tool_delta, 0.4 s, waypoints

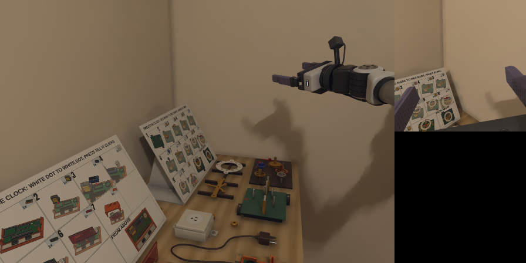R 277 72 822, -47 -4 88, 86 -25 45, 110. Base. Camera 1305, -1 29 96, 100 2 0

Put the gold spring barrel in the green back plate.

R401388462550461506500
